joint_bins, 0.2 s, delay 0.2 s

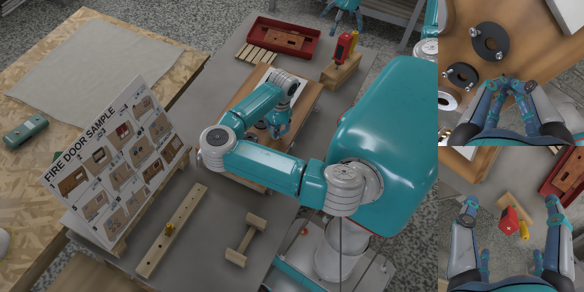R joints 81 95 -63 116 -70 95 -49, 372 -396 281, -1 1 -100, 0 -100 -1, 126, tips 0 -72 124, 74 0 123, 0 73 123, -72 0 124. L joints 81 31 -71 113 -94 93 16, 340 49 137, -2 2 -100, 14 -99 -2, 2, tips 0 6 123, 8 0 123, 0 -10 123, -8 0 123. Torso joints 443. Base. Camera -47 843 1229, 37 -47 -80, -79 -61 -1

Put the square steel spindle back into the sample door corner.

126 133 128 132 129 126 130 232 128 137 128 118 128 128 128 119 128 138 128 128 128 128 128 128 128 128 128 0 129 137 134 140 128 137 130 115 137 115 128 138 128 128 128 128
